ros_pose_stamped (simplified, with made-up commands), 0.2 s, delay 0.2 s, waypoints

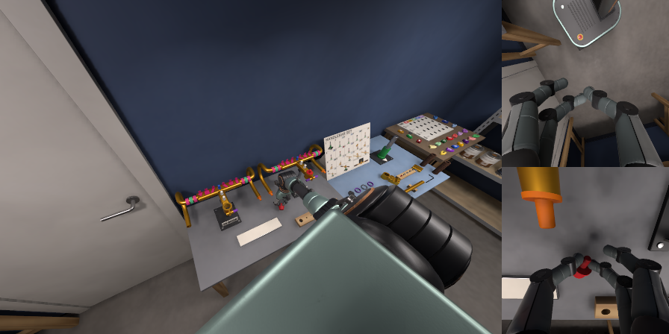R 411 -499 832, 2 -1 -100, -14 -99 1, 16, tips 0 -11 146, 12 34 147, -12 10 147. L 193 268 943, -2 -2 -100, -81 58 0, 8, tips 0 6 144, 12 -33 146, -12 -5 145. Base. Head -38 47. Camera 115 -50 1693, 54 -42 -73, -61 -79 0
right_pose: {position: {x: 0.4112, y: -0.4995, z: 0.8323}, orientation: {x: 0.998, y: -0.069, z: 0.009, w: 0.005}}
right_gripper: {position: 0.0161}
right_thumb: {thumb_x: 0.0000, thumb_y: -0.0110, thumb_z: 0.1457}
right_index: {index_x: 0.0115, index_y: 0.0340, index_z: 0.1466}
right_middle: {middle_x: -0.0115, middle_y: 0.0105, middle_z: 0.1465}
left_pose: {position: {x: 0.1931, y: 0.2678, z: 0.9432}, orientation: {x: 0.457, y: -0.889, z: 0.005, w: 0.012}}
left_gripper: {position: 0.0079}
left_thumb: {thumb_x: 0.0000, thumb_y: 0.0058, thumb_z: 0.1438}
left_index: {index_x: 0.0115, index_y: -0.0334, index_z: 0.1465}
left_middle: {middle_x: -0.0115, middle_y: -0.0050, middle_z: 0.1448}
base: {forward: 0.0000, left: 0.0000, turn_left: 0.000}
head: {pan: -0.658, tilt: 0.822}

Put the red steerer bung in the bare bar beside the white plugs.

right_pose: {position: {x: 0.4115, y: -0.4988, z: 0.8453}, orientation: {x: 0.998, y: -0.069, z: 0.009, w: 0.005}}
right_gripper: {position: 0.0017}
right_thumb: {thumb_x: 0.0000, thumb_y: -0.0055, thumb_z: 0.1435}
right_index: {index_x: 0.0115, index_y: 0.0339, index_z: 0.1466}
right_middle: {middle_x: -0.0115, middle_y: 0.0024, middle_z: 0.1430}
left_pose: {position: {x: 0.1928, y: 0.2677, z: 0.9433}, orientation: {x: 0.457, y: -0.889, z: 0.005, w: 0.010}}
left_gripper: {position: 0.0069}
left_thumb: {thumb_x: 0.0000, thumb_y: 0.0053, thumb_z: 0.1436}
left_index: {index_x: 0.0115, index_y: -0.0330, index_z: 0.1464}
left_middle: {middle_x: -0.0115, middle_y: -0.0045, middle_z: 0.1446}
base: {forward: 0.0001, left: 0.0001, turn_left: 0.000}
head: {pan: -0.654, tilt: 0.822}
